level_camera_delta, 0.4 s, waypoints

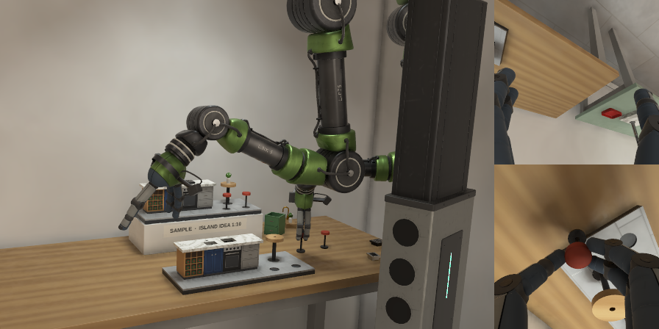R 192 487 1623, 0 100 1, -1 1 -100, 21, tips 0 -19 145, 12 19 146, -12 19 146. L -194 307 1106, -35 91 22, -54 0 -84, 126, tips 0 75 145, 12 -74 147, -12 -74 147. Base. Camera 580, 1 17 99, 100 -4 0

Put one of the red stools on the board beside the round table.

R481496421498504500485t500509497i500492498m500492497 L500500500500500500500 B500500500
